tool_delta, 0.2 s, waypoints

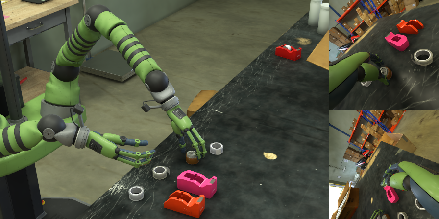R -91 761 1218, 81 17 56, 48 36 -80, 22, tips 20 67 141, 23 104 144, 6 102 144. L 39 954 1453, 8 100 5, -72 3 69, 64, tips 16 -41 146, 23 -120 141, 6 -121 144. Camera 986, -1 48 88, 100 3 0

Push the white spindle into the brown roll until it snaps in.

R500500500500500500501t500500500i500500500m500500500 L497503507497510500500t500500500i500500500m500500500
